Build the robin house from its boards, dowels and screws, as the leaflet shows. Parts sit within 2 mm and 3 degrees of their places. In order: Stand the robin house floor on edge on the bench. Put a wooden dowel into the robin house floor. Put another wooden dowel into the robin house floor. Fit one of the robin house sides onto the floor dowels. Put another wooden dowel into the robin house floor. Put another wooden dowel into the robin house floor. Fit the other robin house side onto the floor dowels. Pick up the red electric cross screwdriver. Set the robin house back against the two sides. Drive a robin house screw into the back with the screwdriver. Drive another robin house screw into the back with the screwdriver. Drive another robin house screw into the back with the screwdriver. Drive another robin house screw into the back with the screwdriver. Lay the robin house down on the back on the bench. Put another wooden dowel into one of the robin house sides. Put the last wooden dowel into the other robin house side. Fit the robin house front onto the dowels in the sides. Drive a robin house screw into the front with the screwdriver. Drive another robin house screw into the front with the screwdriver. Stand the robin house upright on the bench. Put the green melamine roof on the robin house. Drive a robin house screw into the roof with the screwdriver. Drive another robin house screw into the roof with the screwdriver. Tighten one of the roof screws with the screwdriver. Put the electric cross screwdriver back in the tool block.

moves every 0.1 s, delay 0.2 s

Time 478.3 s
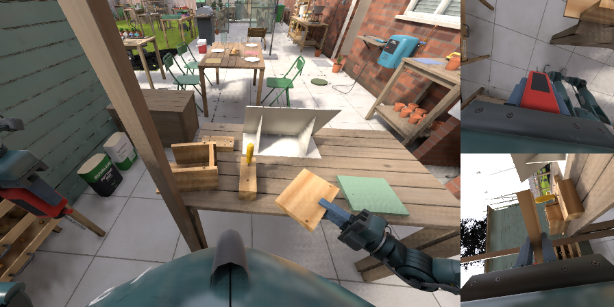C544 R558607311430500571500600500018e631547243 L397580297500600500600500501042e363540231 E500544

B497519484
B496522480
B496526477
B496529474
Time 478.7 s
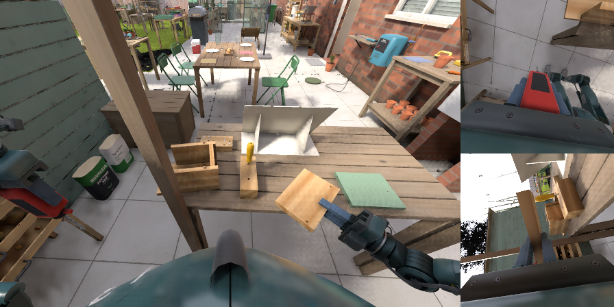C544 R559607310430500571500600500018e632547243 L397580297500600500600500501042e364540230 E500544

B495532472
B494534470
B494537468
B495538466
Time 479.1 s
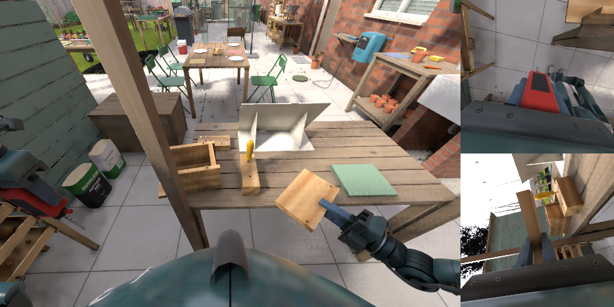C544 R559607310430500571500600500018e633547244 L397580297500600500600500501042e364540230 E500544

B495539465
B495539465
B494540465
B494539465
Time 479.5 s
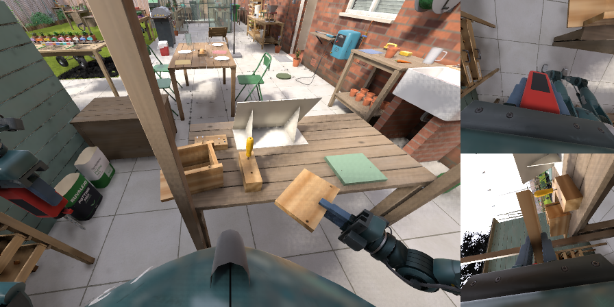C544 R559607310430500571500600500018e633547244 L397580297501600500600499501042e365540230 E500544

B494537467
B495536468
B495534471
B495532472
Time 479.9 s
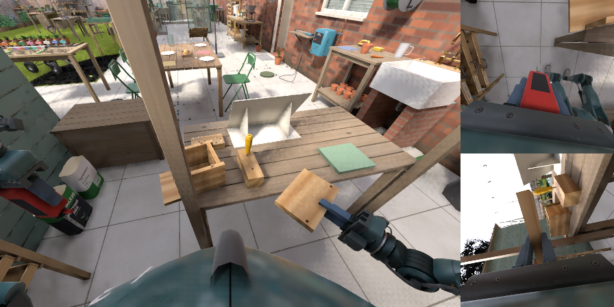C544 R559607310430500571500600500018e633547244 L397580297501600500600499501042e364540230 E500544

B495529474
B496525477
B497522481
B497518485
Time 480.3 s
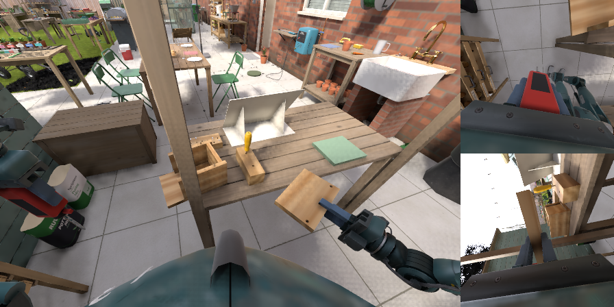C544 R559607311430500571500600500018e633547244 L397580297501600500600499501042e364540230 E500544

B498513488
B498509491
hold
B499503497
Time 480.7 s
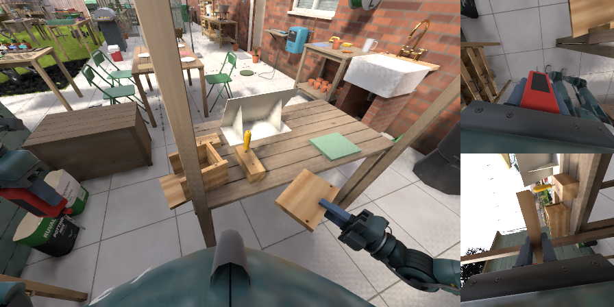C544 R559607311430500571500600500018e632547243 L397580297501600500600499501042e363540231 E500544

B500505495
B499510489
B498516482
B497521476
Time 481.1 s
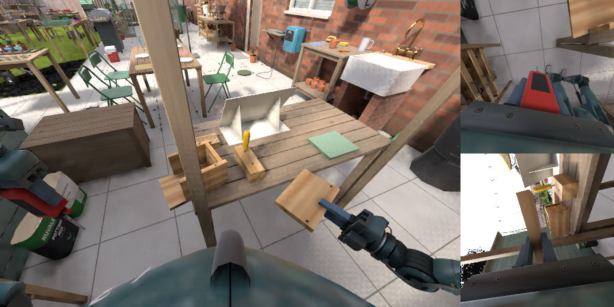C544 R559607311430500571499600500018e632547243 L397580297500600500600500501042e363540231 E500544

B497526471
B496530467
B496533463
B496535460
